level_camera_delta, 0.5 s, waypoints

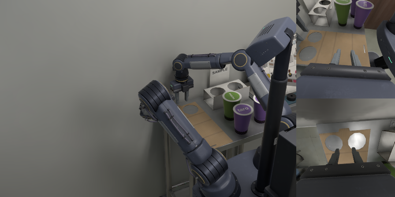R 99 1199 1636, 0 100 -1, 91 0 41, 40. L 97 1179 1435, 72 62 32, 41 0 -91, 32. Base. Camera 1283, -4 58 81, 100 6 0

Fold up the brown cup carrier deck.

R499563501 L501557500500500500500 B500500500
